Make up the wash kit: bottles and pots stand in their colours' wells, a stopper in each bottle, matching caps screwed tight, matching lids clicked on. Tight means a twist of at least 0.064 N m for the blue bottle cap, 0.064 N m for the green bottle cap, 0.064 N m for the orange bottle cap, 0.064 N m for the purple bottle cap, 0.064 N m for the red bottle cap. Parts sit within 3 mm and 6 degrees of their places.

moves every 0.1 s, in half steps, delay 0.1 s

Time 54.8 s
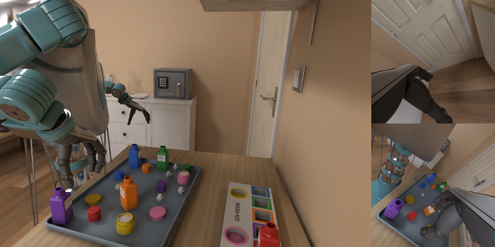C516 R431563367500600499526501597057t515511624i521582625m504583625e361512367 L426591571500600500407500462096t515512623i521394624m504394625e334522562

R425538531502476500500
R456544520502484502500e482486518
R481538508502490502500
R494524501
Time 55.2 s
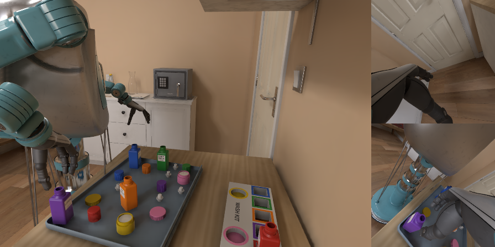C516 R418571373500600500510500600057t515511624i521582625m504583625e355509373 L426591571500600500407500462096t515512623i521394624m504394625e334522562

R500510500
hold
hold
R502518502500496500500t500504500i500497500m500497500
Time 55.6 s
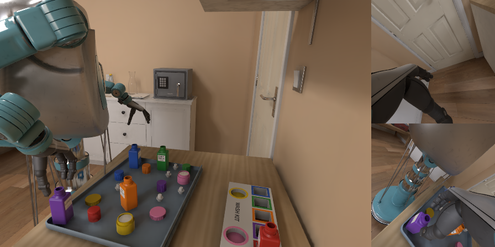C516 R417573373500600500509500600057t515511624i521582625m504583625e356510373 L426591571500600500407500462096t515512623i521394624m504394625e334522562

R502536502498494500500t500506500i500495500m500495500
R502544502i500495500m500495500
R500542500t500505500i500495500m500495500
R500534500t500504500i500495500m500495500
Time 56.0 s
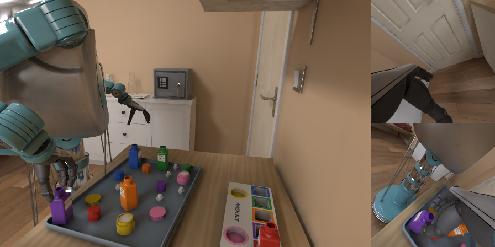C516 R418580373500600500506500600047t515516624i521578625m504578625e358513373 L426591571500600500407500462096t515512623i521394624m504394625e334522562

R500526500t500504500i500495500m500495500
R500514500t500504500i500495500m500495500
Rt500504500i500495500m500495500
Rt500504500i500495500m500495500
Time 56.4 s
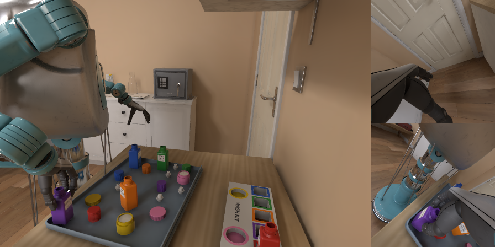C516 R418585373500600500506500600037t515520625i521572626m504572625e358515373 L426591571500600500407500462096t515512623i521394624m504394625e334522562

R500496500t500501500i500499500m500499500
R502478500500498500500t501509498i500495499m500498499
R508456499500496500500t501517496i500491497m500496498
R533440495500492500500t501521495i500488497m500494498
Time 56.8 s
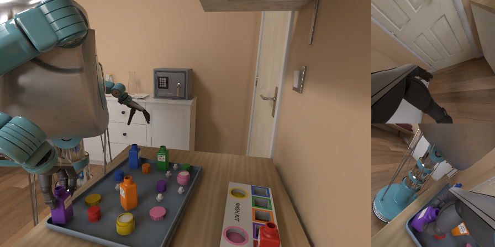C516 R418581373500600500505500600034t515521624i521570626m504570625e358513372 L426591571500600500407500462096t515512623i521394624m504394625e334522562

R561436492502490500500i499488497e542510444
R593446489502492500500i499486497m500492498
R616462487500496500500
R628480484500502500500
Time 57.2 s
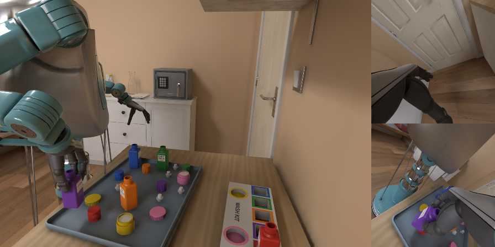C516 R433569371500600500500500600033t515522624i521570625m504570625e372517358 L426591571500600500407500462096t515512623i521394624m504394625e334522562

R630490484500508500500
R630496484500518500500
R630498484500526498500
R630498484500536498500
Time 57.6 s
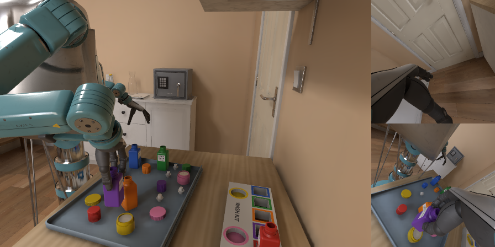C516 R461567368499600500508500600033t515522624i521569626m504570625e396524347 L426591571500600500407500462096t515512623i521394624m504394625e334522562

R630498484498544498500
R628498484498554498500
R626498484500560498500
R620498485500564498500e567518512
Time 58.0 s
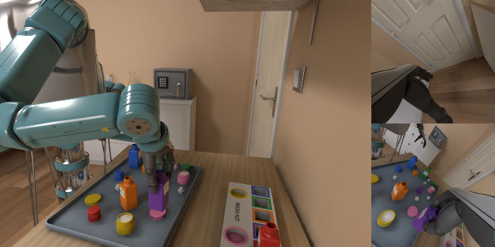C516 R488567365499600500541500591033t515522624i521569626m504570625e414527346 L426591571500600500407500462096t515512623i521394624m504394625e334522562

R612498487498566500500e561518518
R604500488498568498500
R599500489498566498500
R595500489500566498500
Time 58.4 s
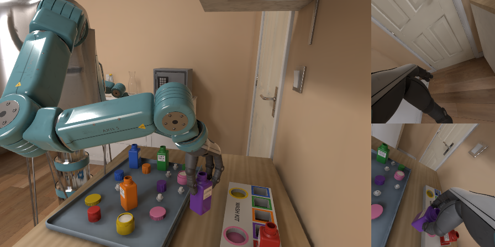C516 R512566362499600500579501562033t515522624i521569626m504570625e427530349 L426591571500600500407500462096t515512623i521394624m504394625e334522562

R593502491500568498500
R589504490498568498500
R587508490498566498500
R583522492498566498500
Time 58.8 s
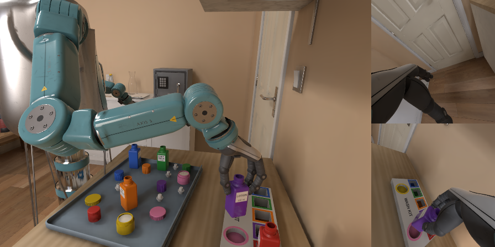C516 R532566360499600500598501518033t515522624i521569626m504570625e440531356 L426591571500600500407500462096t515512623i521394624m504394625e334522562

R573536495500562498500
R546544498500548498500
R522546502498532500500
R506534503498516500500
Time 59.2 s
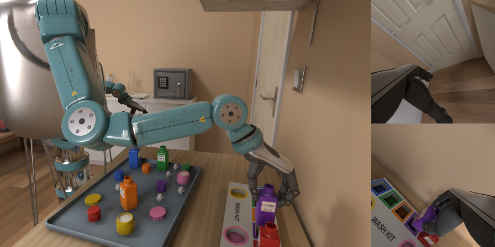C516 R544573358500600501598500478033t515522624i521569626m504570625e449534365 L426591571500600500407500462096t515512623i521394624m504394625e334522562

R500518502
hold
hold
hold
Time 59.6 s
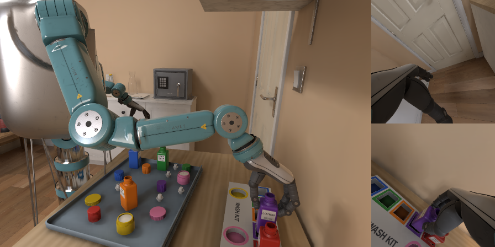C516 R545576359500600500597500474033t515522624i521569626m504570625e449535366 L426591571500600500407500462096t515512623i521394624m504394625e334522562

R500502500
R500506500
R500508500500498500500
R500510500
R500512498
